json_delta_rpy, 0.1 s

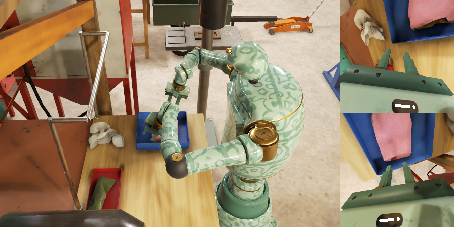R 385 -223 138, 25 0 -97, 97 0 25, 30. L 494 -21 132, 45 -22 -87, -78 37 -50, 36. Base. Camera 403 1072 1235, 0 -75 -66, -100 1 0

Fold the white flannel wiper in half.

{"left": {"position": {"x": 10.0, "y": -0.4, "z": -2.2}, "rotation": {"roll": -0.9, "pitch": -1.0, "yaw": -2.6}}}
